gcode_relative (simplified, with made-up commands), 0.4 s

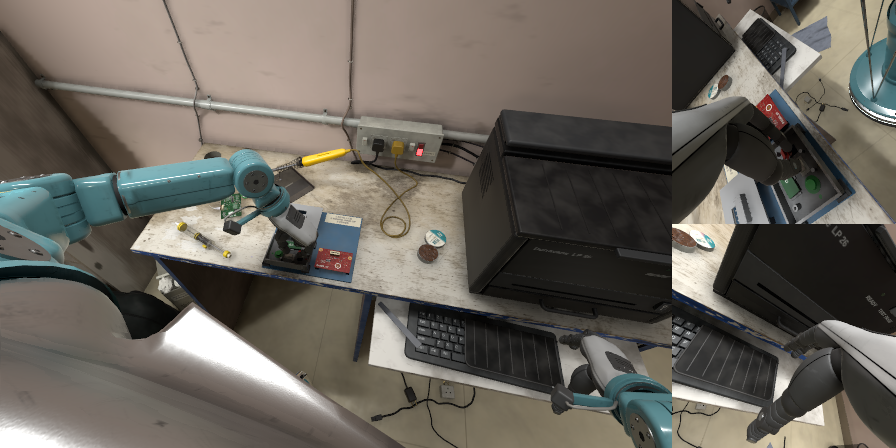R 412 -232 68, 0 0 -100, 100 0 0, 96, tips 15 -12 123, 21 106 124, 4 106 125. L 377 305 43, -8 22 -97, -33 91 24, 6, tips 15 -32 124, 15 -62 125, 7 -44 74. Base. Head 31 53. Camera 123 38 626, 51 31 -80, 52 -85 0

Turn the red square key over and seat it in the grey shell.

T2 G91 G1 X3.7 Y1.5 Z1.6 A0.0 B0.0 C0.0 S7.7
